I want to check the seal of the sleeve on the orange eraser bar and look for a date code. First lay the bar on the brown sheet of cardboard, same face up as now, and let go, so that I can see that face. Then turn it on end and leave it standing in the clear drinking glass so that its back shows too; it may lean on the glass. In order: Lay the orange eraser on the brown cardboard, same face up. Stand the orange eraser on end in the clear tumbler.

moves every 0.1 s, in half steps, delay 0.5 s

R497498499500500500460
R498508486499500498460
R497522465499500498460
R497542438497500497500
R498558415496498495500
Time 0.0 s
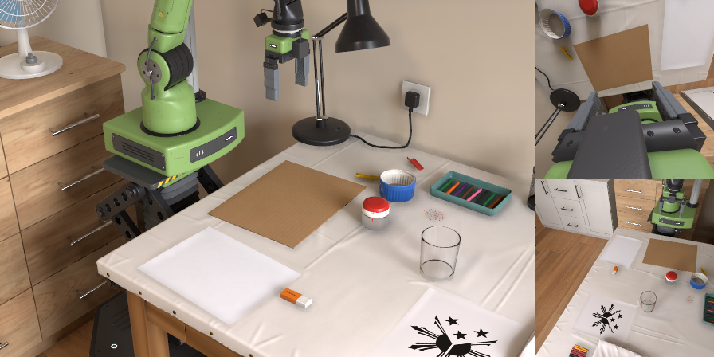C529 R511658637500600500437500423094e458579669

R498570400494498494472
R500574393493500492500
R499574391493500492500
R497574392494498494500
R497576392494498494500
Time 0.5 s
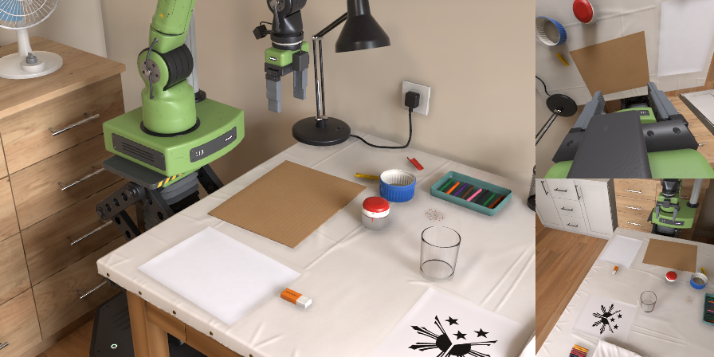C529 R511664628501600499437500422071e461581665

R499576391493498492500
R499576391493500492500
R499574391493498492500
R499576391495498491500
R499576391495498491500
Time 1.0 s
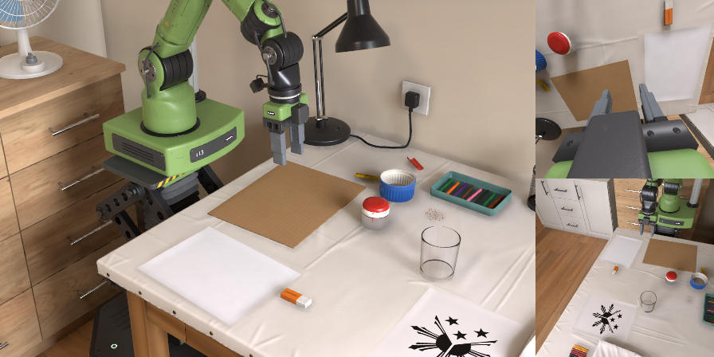C529 R511684601506600495438500422051e471590649

R501574397493500492500
R502572405494500494500
R501562424494500495500
R500550448
R500528473497500497500
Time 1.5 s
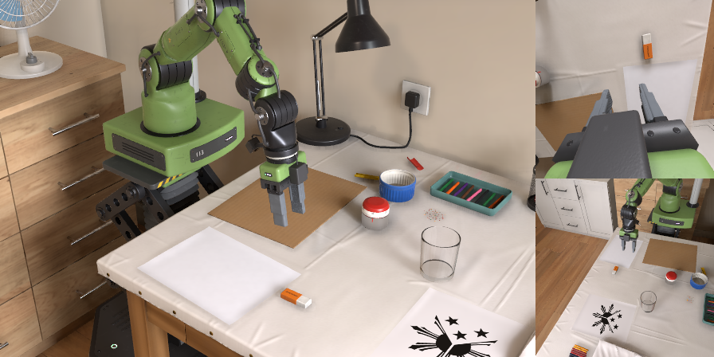C529 R511704573512599491439501421051e476608628

R501510489
hold
hold
R499498503
hold
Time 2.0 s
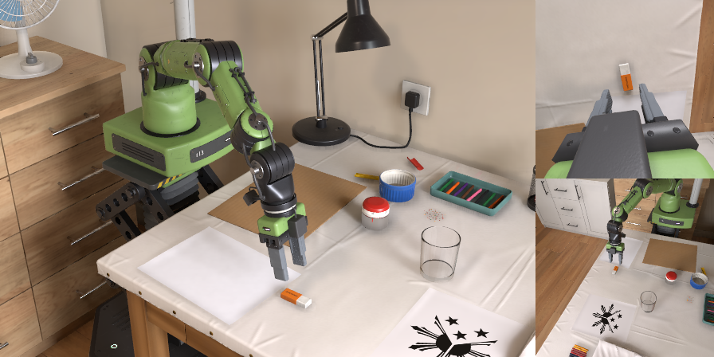C529 R511720554515598488439500421051e475631612

R500502500
R503516497
R509534495
R511546494
R511548494
R506538494
R503526497
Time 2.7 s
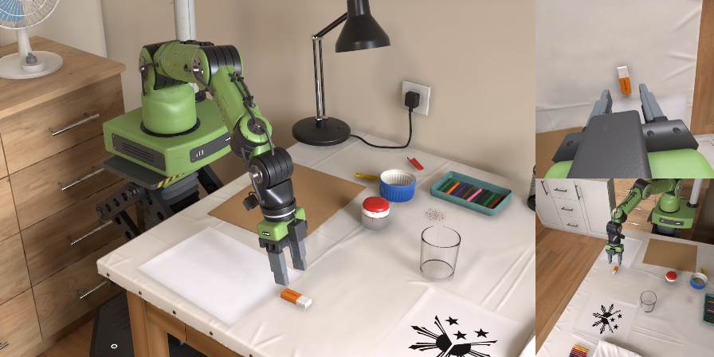C529 R512721553516598487439500421051e475634611

R500512500
R500502500499498498500
hold
R498498501500500500500
hold
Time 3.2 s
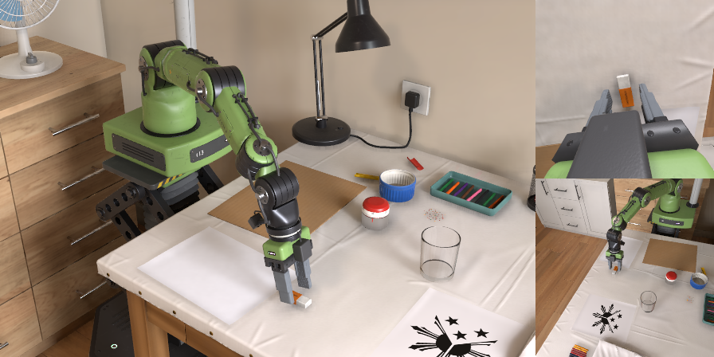C529 R514732551516598488439500421051e476645609

R499498503500500500460
R499496503500500500460
R499496503500500500460
hold
R498498501500500500460
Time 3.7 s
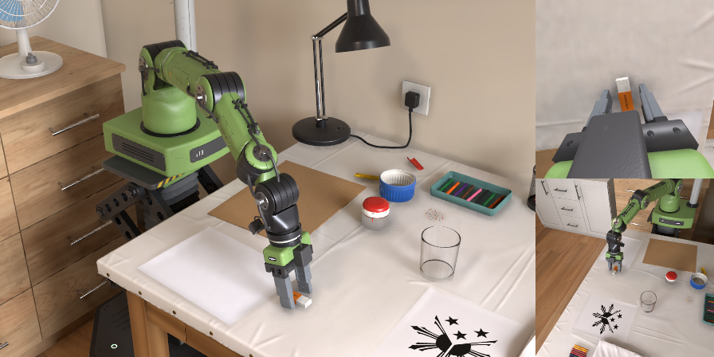C529 R514734551517598488440500420051e476647609

R498498501500500500467
hold
hold
hold
hold
hold
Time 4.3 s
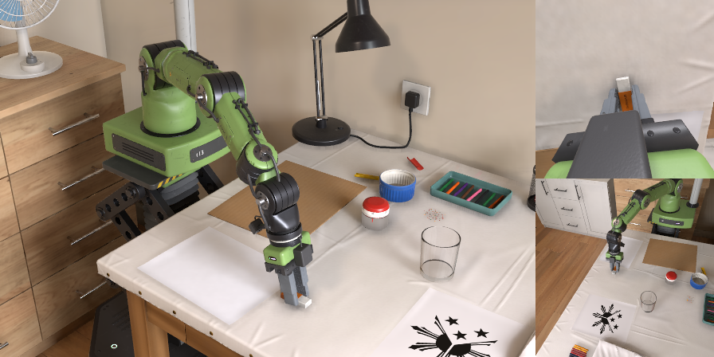C529 R514734551517598488440500420022e476647609

hold
R497496503
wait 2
R499492503
R498472507
R499448517
R496432541
R493432569
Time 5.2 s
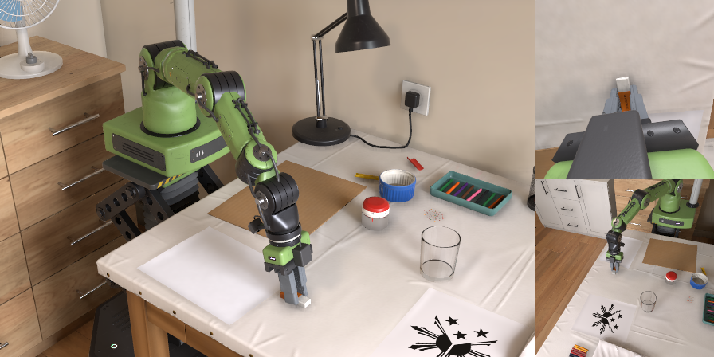C529 R514733551516598488440500420021e476646609

R489450598
R487474617
R486492628
R486496630
R487498632501502502500
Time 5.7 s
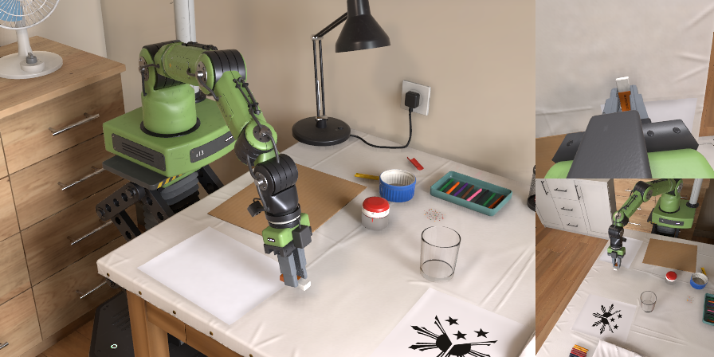C529 R514724556517598487440500420021e477636612

R486502630
R487512619
R486524603
R489542573
R494556546
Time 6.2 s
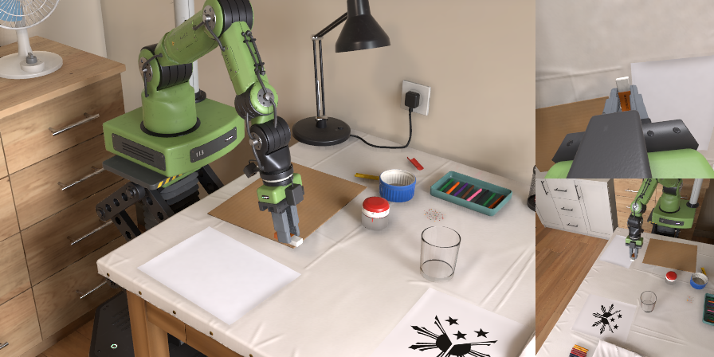C529 R511719586517598487439500421021e480612627

R496552520
R497536509
R499516503
R498504501
hold
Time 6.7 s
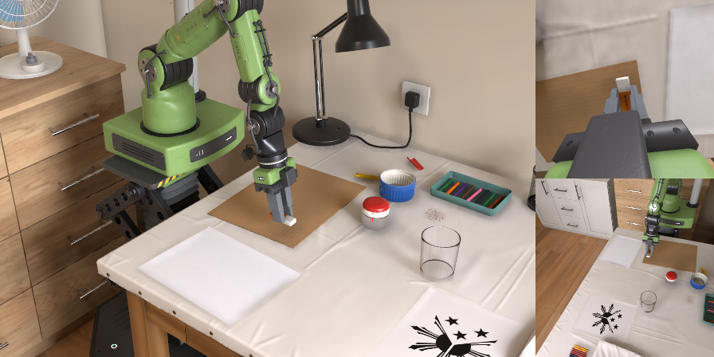C529 R509726612516598487439500421021e485606637

hold
R498498501
R498498501500500500521
hold
hold
hold
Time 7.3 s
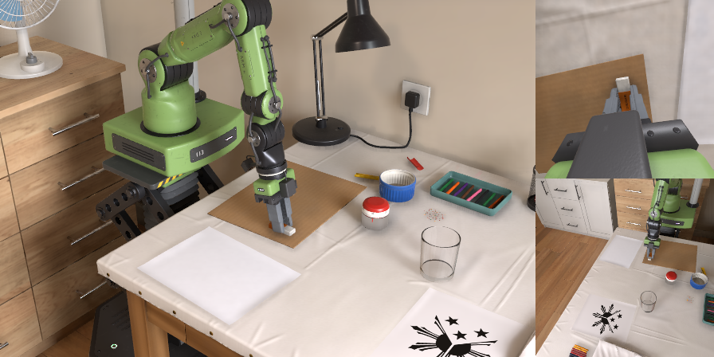C529 R508733614516598487439500421021e489612635

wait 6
R497498499
hold
hold
hold
R501470497506500506500
R506442494513500515500
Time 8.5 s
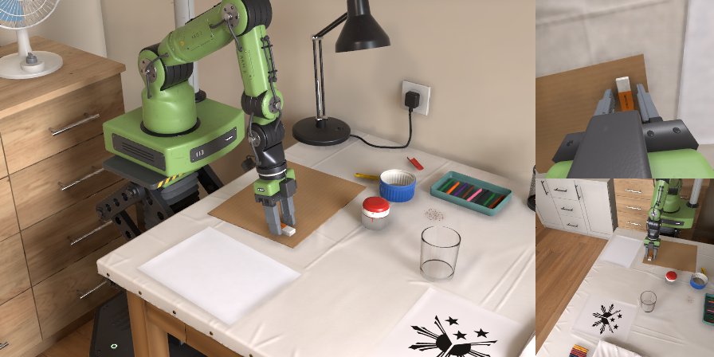C529 R508733614516598487439500421042e489612635

R513434489524500530500
R519446486535500545500
R522458483540500554500
R520468483542502554500
R513478489535502545500
R508484493528500535500
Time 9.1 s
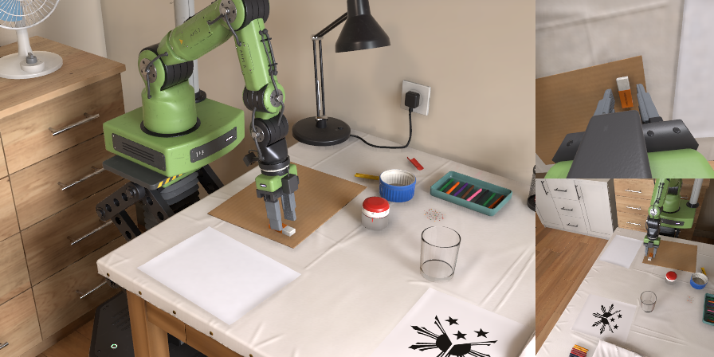C529 R509727613511599491439500421042e487609637

R504490499517500520500
R498496501507500508500
hold
hold
R497520503
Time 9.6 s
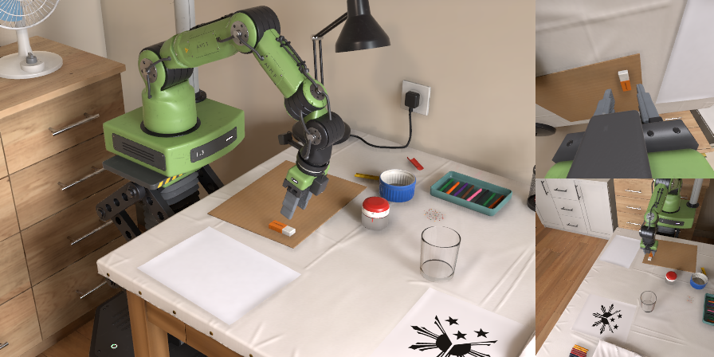C529 R514717609471593523438500422042e494623632

R495544504
R491560505
R491560505
R491548505
R495534504
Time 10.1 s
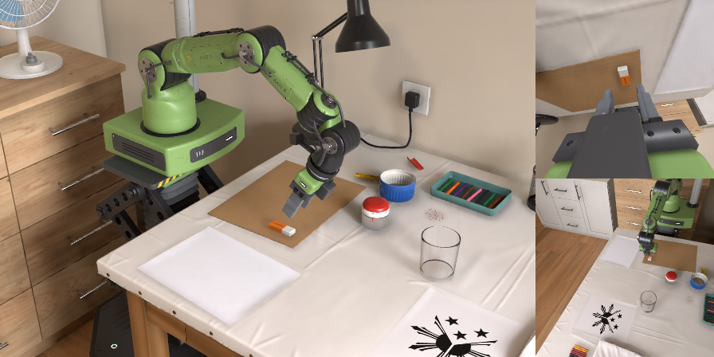C529 R515716609463588529438500421042e496630629

R497518503
hold
hold
hold
R497498499500500500460
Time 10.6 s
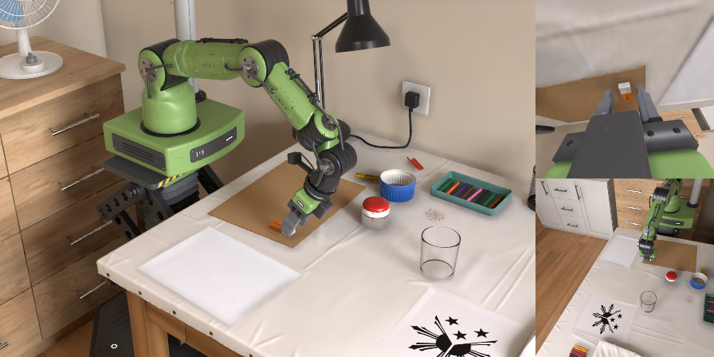C529 R513730610462588530438500421042e498638628

R497498499500500500460
R498498501500500500460
hold
R498496501500500500471
hold
hold
